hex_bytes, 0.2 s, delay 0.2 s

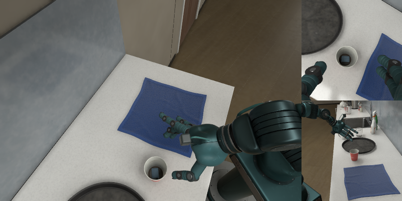R 53 481 163, -66 75 7, -10 -17 98, 84, tips 0 -52 145, 35 100 131, 12 50 147, -12 50 147, -35 100 131. Camera 725, -2 82 57, 100 2 0

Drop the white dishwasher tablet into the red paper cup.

done
